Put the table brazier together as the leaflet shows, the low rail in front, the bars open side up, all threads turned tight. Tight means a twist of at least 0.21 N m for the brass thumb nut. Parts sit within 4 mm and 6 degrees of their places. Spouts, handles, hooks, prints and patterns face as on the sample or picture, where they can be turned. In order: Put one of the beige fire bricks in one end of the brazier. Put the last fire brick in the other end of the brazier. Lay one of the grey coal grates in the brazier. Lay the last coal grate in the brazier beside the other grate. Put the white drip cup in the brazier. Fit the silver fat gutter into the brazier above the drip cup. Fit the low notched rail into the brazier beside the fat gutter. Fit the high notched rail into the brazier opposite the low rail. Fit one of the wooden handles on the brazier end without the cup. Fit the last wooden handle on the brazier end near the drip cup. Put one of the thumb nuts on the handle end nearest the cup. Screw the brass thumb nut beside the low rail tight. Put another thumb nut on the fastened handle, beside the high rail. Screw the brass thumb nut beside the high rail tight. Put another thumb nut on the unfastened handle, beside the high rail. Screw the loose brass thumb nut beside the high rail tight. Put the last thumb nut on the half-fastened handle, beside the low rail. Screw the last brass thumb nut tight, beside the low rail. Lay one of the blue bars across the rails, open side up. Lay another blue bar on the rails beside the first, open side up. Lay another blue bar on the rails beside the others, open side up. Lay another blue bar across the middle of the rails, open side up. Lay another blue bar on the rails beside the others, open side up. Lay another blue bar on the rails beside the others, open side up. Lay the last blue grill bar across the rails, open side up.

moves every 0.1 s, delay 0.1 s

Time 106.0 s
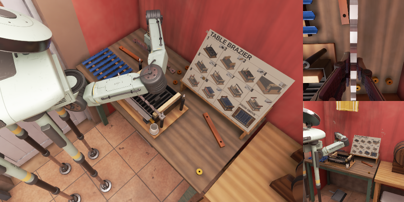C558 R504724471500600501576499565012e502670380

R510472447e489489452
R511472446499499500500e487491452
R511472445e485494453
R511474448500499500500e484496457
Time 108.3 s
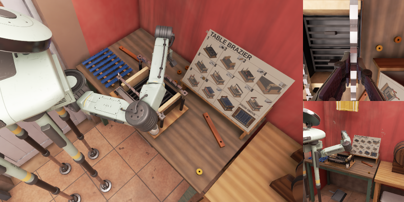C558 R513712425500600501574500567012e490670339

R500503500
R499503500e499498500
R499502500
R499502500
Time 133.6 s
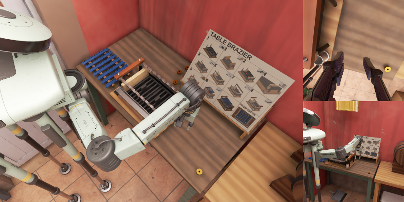C558 R536718352499600500587501450042e460674307

R522524453500485499500e500517495
R522524453499484499500e502517497
R522524453499484499500e506514500
R522523453499484499500
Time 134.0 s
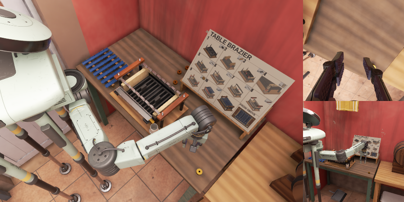C558 R544727333499600501595501470042e460681305

R520522458499486499500
R517523464499488500500
R513523474499491500500
R508521486
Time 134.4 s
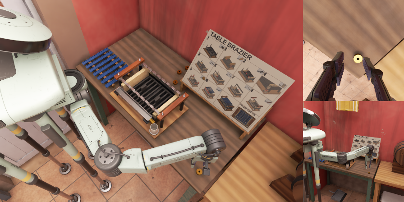C558 R551735317499600500599501488042e463687306

R503515495
R501507499500500499500
hold
hold
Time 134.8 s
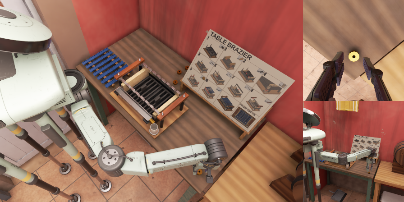C558 R554743311499600500600501494042e465691306

hold
R500508500e498501499
R500516500e499503499
R500520500
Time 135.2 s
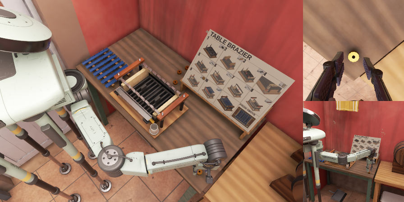C558 R554745311500600500600500494042e464691306

R500517501
R500513501
R500509500
R500505500
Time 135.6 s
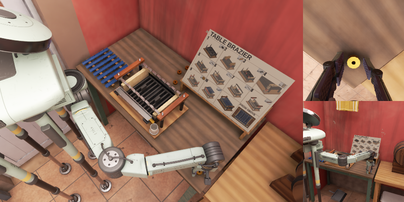C558 R554751311500600500600500494042e464694306

hold
hold
R500500500500500500479
hold
hold
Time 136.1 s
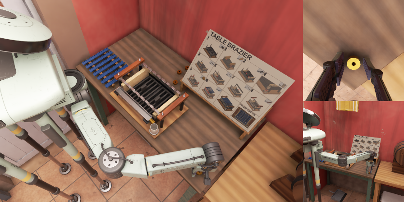C558 R554752311500600500600500494042e464695305

hold
hold
hold
hold
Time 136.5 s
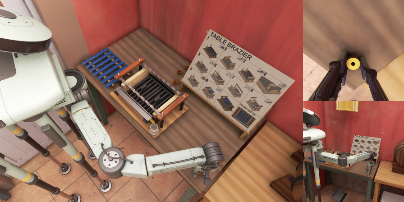C558 R554752311500600500600500494026e464695305

R500500500500500500495
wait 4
R500490500
R498480503500499500500
R491470512500495500500
R483467523500490500500e487481494
